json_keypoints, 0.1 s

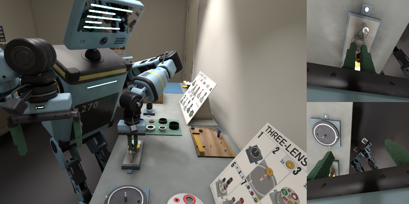R 420 -369 268, 0 0 -100, -60 -80 0, 110. L 377 -43 67, 1 0 -100, -83 -55 -1, 11. Base. Camera 836 -526 514, -56 76 -34, 81 59 1
{"right": {"points": [420.5, -369.0, 388.3, 459.6, -316.8, 268.4, 381.1, -420.5, 268.2]}, "left": {"points": [376.4, -42.5, 187.2, 364.6, -51.3, 67.1, 390.1, -34.3, 67.3]}, "base": [0.0, 0.0, 0.000]}

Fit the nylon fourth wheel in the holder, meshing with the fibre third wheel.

{"right": {"points": [420.6, -368.9, 388.6, 459.7, -316.7, 268.7, 381.2, -420.4, 268.5]}, "left": {"points": [375.7, -41.8, 184.3, 359.4, -53.6, 64.2, 393.9, -30.6, 64.4]}, "base": [0.1, -0.2, 0.000]}
